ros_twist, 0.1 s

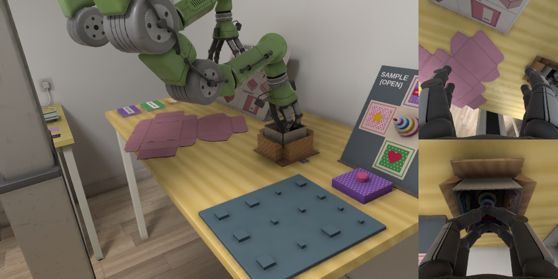R 596 -37 86, 26 0 -97, 1 100 0, 0, tips 19 -7 146, 18 3 145, -18 7 146, -18 -4 146. L 575 273 249, 0 0 -100, 31 -95 0, 126, tips 18 74 147, 18 -74 147, -18 -74 147, -18 74 147. Base. Camera -49 -779 476, 40 83 -39, 87 -48 -10

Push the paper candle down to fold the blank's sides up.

right_twist: {linear: {x: 0.002, y: 0.001, z: 0.004}, angular: {x: 0.00, y: 0.00, z: 0.00}}
right_gripper: {position: 0.000}
right_thumb: {thumb_x: 0.001, thumb_y: -0.028, thumb_z: 0.013}
right_index: {index_x: 0.000, index_y: 0.026, index_z: 0.005}
right_middle: {middle_x: 0.000, middle_y: 0.048, middle_z: 0.018}
right_ring: {ring_x: 0.000, ring_y: -0.053, ring_z: 0.019}
left_twist: {linear: {x: 0.000, y: 0.000, z: 0.000}, angular: {x: 0.00, y: 0.00, z: 0.00}}
left_gripper: {position: 0.126}
left_thumb: {thumb_x: 0.000, thumb_y: 0.000, thumb_z: 0.000}
left_index: {index_x: 0.000, index_y: 0.000, index_z: 0.000}
left_middle: {middle_x: 0.000, middle_y: 0.000, middle_z: 0.000}
left_ring: {ring_x: 0.000, ring_y: 0.000, ring_z: 0.000}
cmd_vel: {linear: {x: 0.000, y: 0.000}, angular: {z: 0.00}}
